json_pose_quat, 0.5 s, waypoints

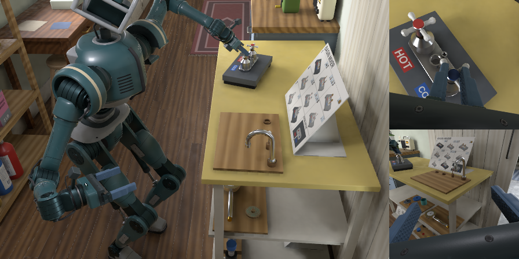R 333 -398 184, 52 85 -7, 84 -50 23, 110. L 353 591 144, 48 50 -72, 71 -70 -1, 19. Base. Camera 899 -1010 952, -37 71 -60, 90 44 -5
{"right": {"position": [0.333, -0.398, 0.184], "rotation": [0.262, -0.594, -0.427, -0.629], "gripper": 0.110}, "left": {"position": [0.353, 0.591, 0.144], "rotation": [0.149, -0.855, -0.358, -0.345], "gripper": 0.019}, "base": [0.000, 0.000, 0.000]}

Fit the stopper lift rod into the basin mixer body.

{"right": {"position": [0.333, -0.399, 0.183], "rotation": [0.263, -0.594, -0.427, -0.629]}, "left": {"position": [0.353, 0.589, 0.148], "rotation": [0.150, -0.853, -0.357, -0.349], "gripper": 0.030}}
